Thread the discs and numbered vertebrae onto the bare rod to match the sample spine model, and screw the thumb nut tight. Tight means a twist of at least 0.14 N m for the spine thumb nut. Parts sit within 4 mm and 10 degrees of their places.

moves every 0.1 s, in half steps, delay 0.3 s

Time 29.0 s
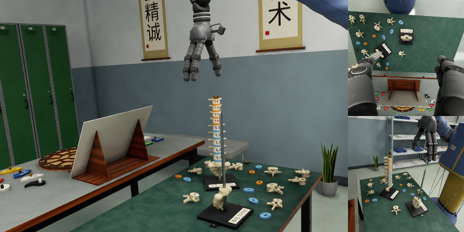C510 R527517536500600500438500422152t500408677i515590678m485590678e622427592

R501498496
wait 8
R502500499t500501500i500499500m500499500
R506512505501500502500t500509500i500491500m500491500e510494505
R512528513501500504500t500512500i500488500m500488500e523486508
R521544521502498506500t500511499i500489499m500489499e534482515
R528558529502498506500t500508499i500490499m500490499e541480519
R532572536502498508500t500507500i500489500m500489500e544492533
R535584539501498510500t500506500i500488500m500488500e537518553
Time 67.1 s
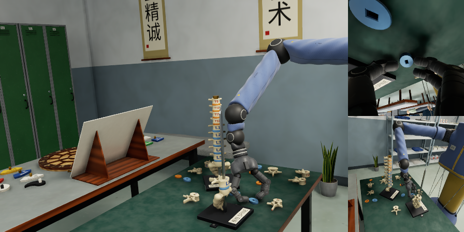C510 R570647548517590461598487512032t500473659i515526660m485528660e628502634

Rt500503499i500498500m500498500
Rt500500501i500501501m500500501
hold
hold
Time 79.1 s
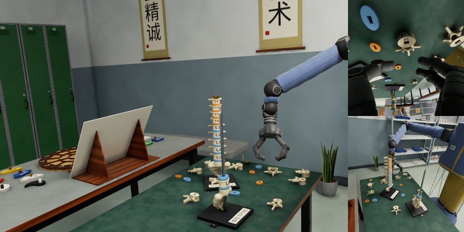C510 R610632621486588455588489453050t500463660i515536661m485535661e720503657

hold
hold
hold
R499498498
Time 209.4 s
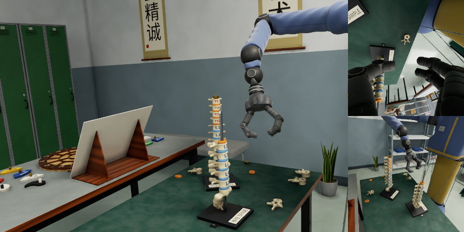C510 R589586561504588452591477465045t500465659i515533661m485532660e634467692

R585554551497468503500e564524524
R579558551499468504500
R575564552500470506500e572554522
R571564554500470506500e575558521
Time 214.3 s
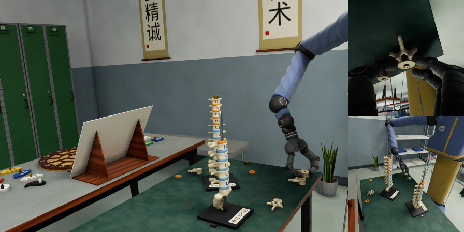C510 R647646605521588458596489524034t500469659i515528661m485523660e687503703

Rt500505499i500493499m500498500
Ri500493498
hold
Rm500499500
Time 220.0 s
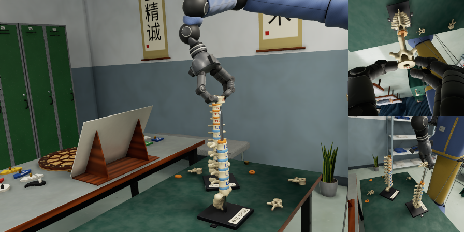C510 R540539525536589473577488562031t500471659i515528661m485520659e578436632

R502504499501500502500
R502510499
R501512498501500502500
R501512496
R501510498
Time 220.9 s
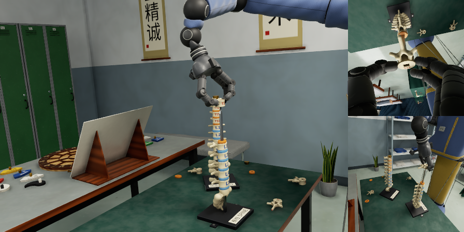C510 R540543526535590474578488562031t500471659i515528661m485520659e578438633

R501526496
R501532496
R501536498
R501542498
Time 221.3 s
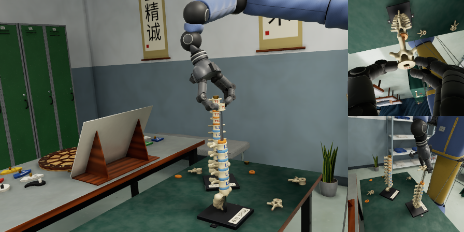C510 R540547525535590473578488562031t500471659i515528661m485520659e577441633

R501550498
R501560498e491534497
R501564498
R501558498
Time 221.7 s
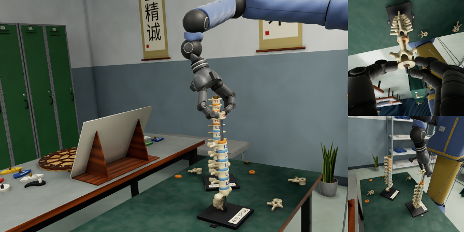C510 R540556525535590473578488562031t500471659i515528661m485520659e575447632

R501546498i500492497
R501530498
R501520498
R501512498
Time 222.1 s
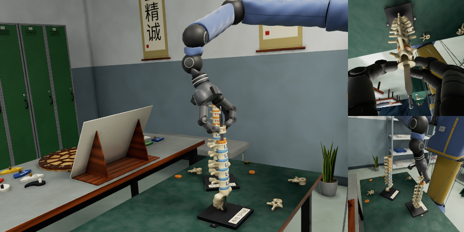C510 R540569525535590473577488562031t500471659i515528661m485520659e574454632

R501506498
hold
hold
hold
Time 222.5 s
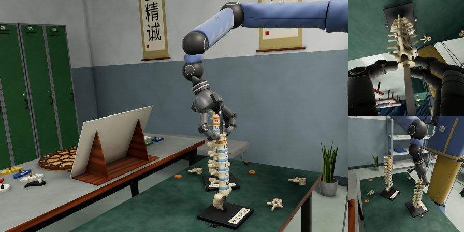C510 R540573525535590473578488562031t500471659i515528661m485520659e573457631

R499498498t500502499i500496498
Rt500500499i500499500
Rt500498500i500501500m500502500
R502496499t500497500i500503500m500503500
R500490500t500496500i500504499m500505500
R498484501t500494500i500506499m500510500
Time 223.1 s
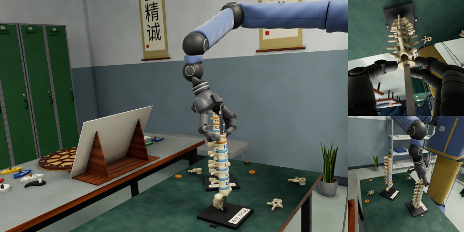C510 R540573525535590473578488562033t500470659i515529661m485521659e573457631

R494472502t500496500i500503500m500509501
R494462508500502500500t500499500i500501500m500507501
R497452526501508502500t500501500
R507452550503512503500
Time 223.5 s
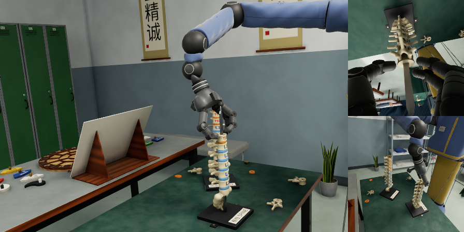C510 R540570526535590473578489562045t500464659i515534660m485529659e574455632

R525462574506518505500
R542480588508522506500e566486591
R555502592509526508500e577496600
R562518586510528512500
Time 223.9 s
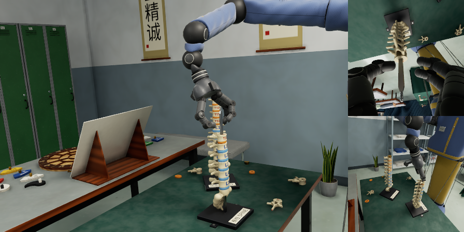C510 R541561536530591472583489555045t500465659i515533661m485532659e581449643

R566534578510528514500
R566542572510528514500
R565552568510530512500
R566560564508532512500e576538571
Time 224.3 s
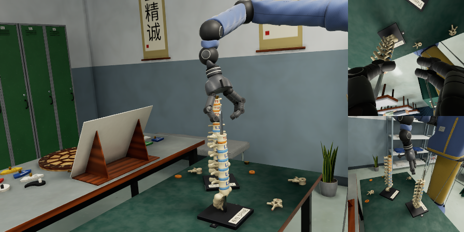C510 R552565555517595474593494537045t500465659i515533661m485532659e598451663

R563566562506534513500
R561566561504534511500
R559572561500532508500
R554572561496532507500
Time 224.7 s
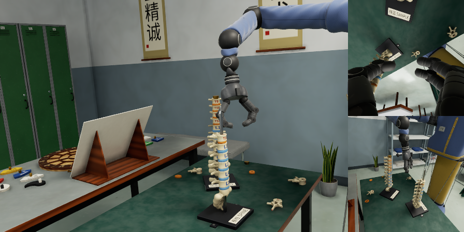C510 R565577569502597476599502514045t500465659i515533661m485532659e614458678

R550574562493532504500e609564561
R547574565492532500500
R540572569489532499500
R537572572486530496500
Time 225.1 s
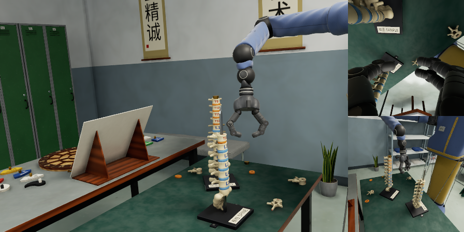C510 R576593583492596475599506490045t500465659i515533661m485532659e634472692

R532570576486528494500e613544534
R529570579486528494500e604534526
R523566583487528491500
R518564586487526491500
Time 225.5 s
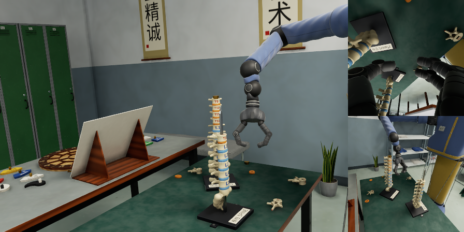C510 R583608598489594469595501469045t500465659i515533661m485532659e656483700

R514564586489524493500
R511564582489524493500
R507558569493520496500e534520502
R501552552497516497500
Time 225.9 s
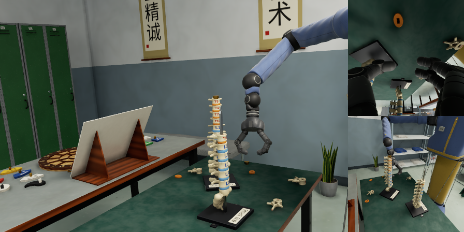C510 R587623616488592462587491452045t500465659i515533661m485532659e673489704

R501542531499510498500
R500532515500508500500
R501520504
R500508500
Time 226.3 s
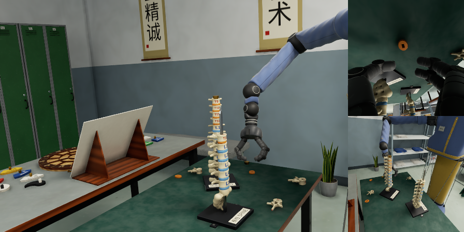C510 R587634628487591459581486443045t500465659i515533661m485532659e677492704

R501502498501502502500
hold
hold
hold
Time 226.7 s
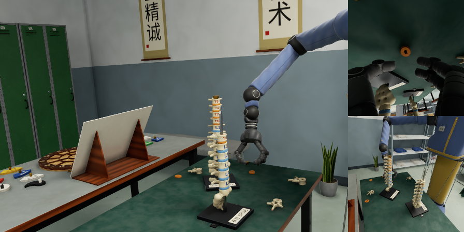C510 R587638629486590460579486441045t500465659i515533661m485532659e678494704

R499504498t500503500i500495500m500496501
R501514498t500509500
R501530498t500506500i500494499m500495500
R501540498t500505500i500494500m500495500
R499534498t500502500m500495500
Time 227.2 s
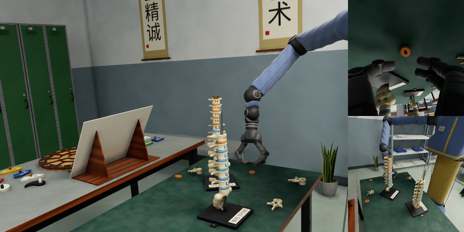C510 R587639628485590460579486440042t500467659i515531661m485531660e678495704

R501522498t500502500i500497500m500497500
R499510498t500499499
R501504498t500501499i500497499m500498499
R501502498t500499500i500499500m500499500
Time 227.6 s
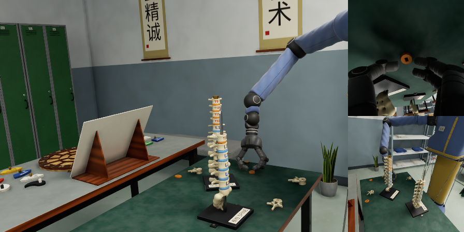C510 R587646628485590460579486440030t500473659i515525660m485525660e675499703

Rt500502499i500498499m500498499e489496499
Rt500501500i500501500m500501500
Ri500501501
R502498499500498500500i500502501
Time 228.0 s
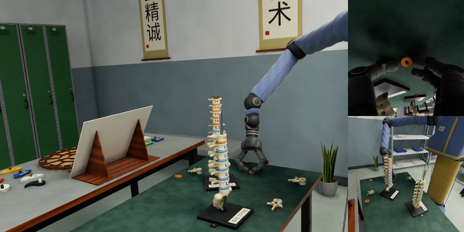C510 R587647628485590460579486440028t500473658i515523659m485524660e674499703

Rt500500501
hold
Rt500504500i500497501m500496500
Rt500505500i500496501m500490500
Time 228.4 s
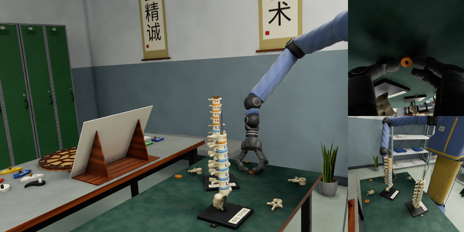C510 R587648628486590460579486441027t500474658i515524659m485524660e674499703

Rt500505500m500495500
R499500498t500503500i500495500m500495500
Rt500499500i500499500m500501500
Rt500501498i500498499m500499499
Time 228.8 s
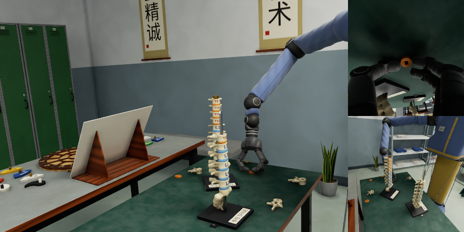C510 R587647628486590460579486441020t500478659i515522660m485518660e674498703

Ri500497499
Rt500503498m500498499
Rt500502500
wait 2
R501496498t500502499i500496499
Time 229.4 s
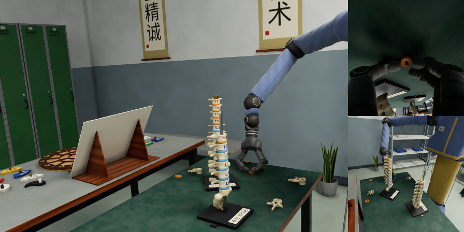C510 R587647628486590460579486441019t500478658i515522659m485517659e674499703

R501494498m500499500
R499488496i500496499
R499480496i500497500m500500501
R501466496
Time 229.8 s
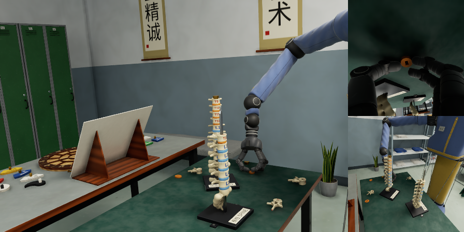C510 R587647628486590460579486441018t500478658i515522660m485516659e674498703

R500454494500502500500t500501499i500497499
R498436486502504499500
R494422475
R488410455501504498500
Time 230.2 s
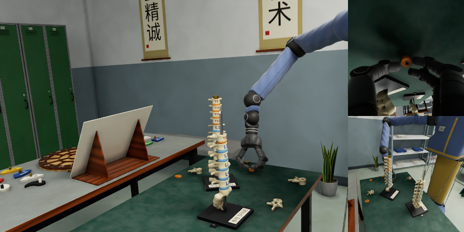C510 R587641628485590460579486441018t500478658i515522661m485516660e676496703

R486406441e490468503
R483406432501506496500t500503500i500496499m500499500e477468501
R481408426501506496500e466470498
R480412422501506496500t500503499i500496498e455470495
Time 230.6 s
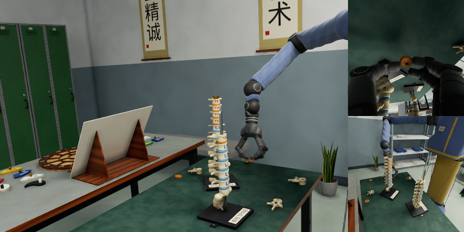C510 R585624620485591461577487438019t500478658i515522660m485516660e677490704

R480412420501506496500t500504498i500495498m500499499
R478412421501506498500
R478412421503506497500
R478412421501506496500m500499500e433458485
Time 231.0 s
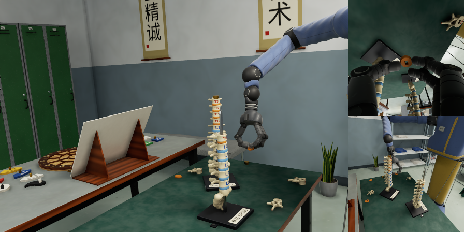C510 R581606605485592463574485434018t500478659i515521661m485515659e668483703

R478412423501506496500
R477410425501506498500
R477410425502506499500
R475410426500506500500e435448474
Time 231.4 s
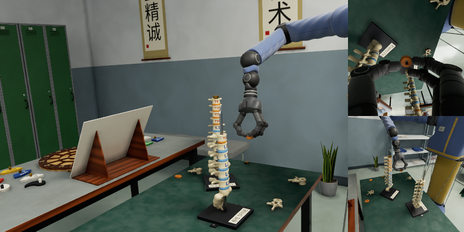C510 R577588589485592465570485430017t500478659i515522661m485514659e654475700

R474410429500506500500
R470408430500508500500
R470410430498508501500
R466410429499506502500e445440463
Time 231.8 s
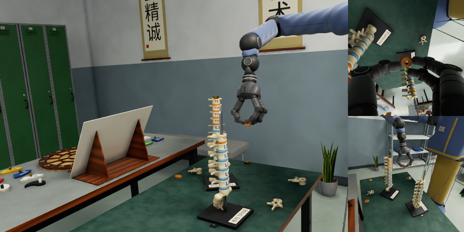C510 R572569575483593467566486427017t500478659i515522661m485514659e639464694

R462412430499506502500
R456416426499506502500t500503499
R452422425499508502500t500502499m500501500
R444432421499506502500e435456445
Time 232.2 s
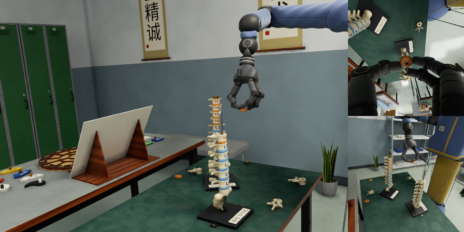C510 R565551561481592467563486423017t500478659i515522661m485514659e625451685

R439444418499506502500e434460441
R434462414497506503500i500496498e429476434
R434480414499506502500e428490434
R441500424499504502500e436504440
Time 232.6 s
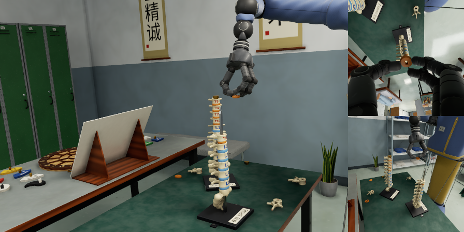C510 R553537545478592467559486420018t500478659i515521661m485515659e610440672

R452514439
R469524461499502502500t500503499
R485524477i500495498
R495518489m500499500
